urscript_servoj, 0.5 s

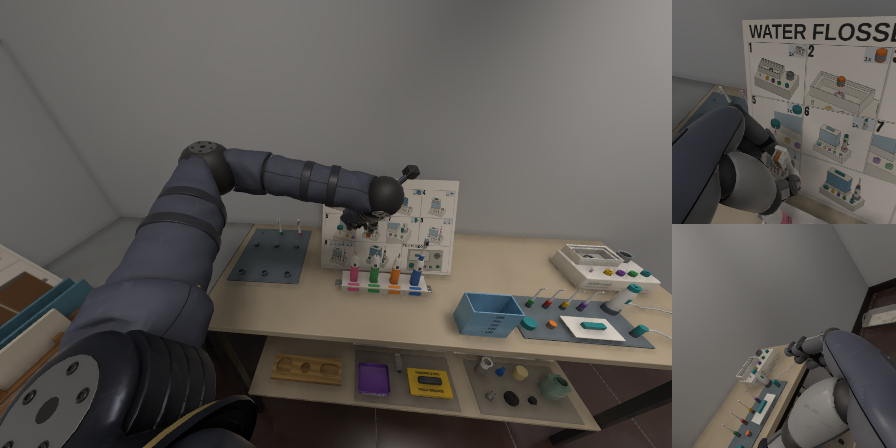R joints -36 32 77 129 99 -57 54, 339 -470 290, 71 67 -21, 69 -72 3, 96, tips 15 -12 123, 21 106 124, 4 106 125, -13 107 122, -28 104 102. L joints 109 47 -108 111 61 -97 144, 574 267 193, 36 -9 -93, -27 -96 -1, 0, tips 15 -36 124, 16 -56 125, 6 -45 63, -10 -43 56, -22 -42 51. Torso joints 638. Base. Head 36 36. Camera 121 51 565, 66 47 -59, 58 -81 0
servoj([-0.6353, 0.5539, 1.3493, 2.2596, 1.7232, -0.9878, 0.9460]) # right
rq_move(0) # right
set_thumb([0.015, -0.012, 0.123]) # right
set_index([0.021, 0.106, 0.124]) # right
set_middle([0.004, 0.106, 0.125]) # right
set_ring([-0.013, 0.107, 0.122]) # right
set_little([-0.028, 0.104, 0.102]) # right
servoj([1.8987, 0.8121, -1.8858, 1.9459, 1.0572, -1.6936, 2.5157]) # left
rq_move(255) # left
set_thumb([0.015, -0.036, 0.124]) # left
set_index([0.016, -0.056, 0.125]) # left
set_middle([0.006, -0.045, 0.063]) # left
set_ring([-0.010, -0.043, 0.056]) # left
set_little([-0.022, -0.042, 0.051]) # left
set_torso([0.638])
set_base([0.000, 0.000, 0.0000])
set_head([0.6210, 0.6272])

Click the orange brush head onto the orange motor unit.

servoj([-0.6355, 0.5533, 1.3492, 2.2604, 1.7239, -0.9880, 0.9451]) # right
servoj([1.8434, 0.5587, -1.8494, 1.8409, 1.1099, -1.7519, 2.6521]) # left
set_thumb([0.016, -0.045, 0.121]) # left
set_index([0.018, -0.048, 0.123]) # left
set_ring([-0.011, -0.043, 0.055]) # left
set_little([-0.021, -0.041, 0.051]) # left
set_base([0.000, 0.000, 0.0003])
set_head([0.6198, 0.6272])
